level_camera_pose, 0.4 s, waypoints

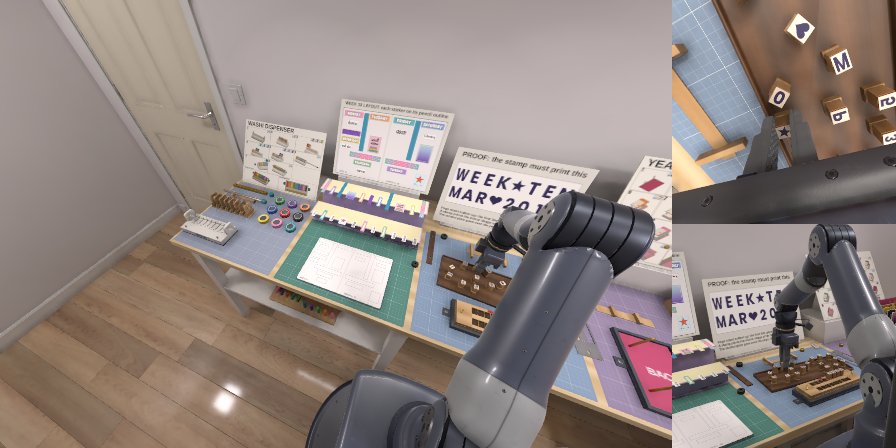R 494 660 429, 0 100 0, -49 0 -87, 14. Base. Camera 686, 0 72 69, 100 0 0
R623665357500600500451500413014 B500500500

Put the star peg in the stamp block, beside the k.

R624662357500600501451500413000
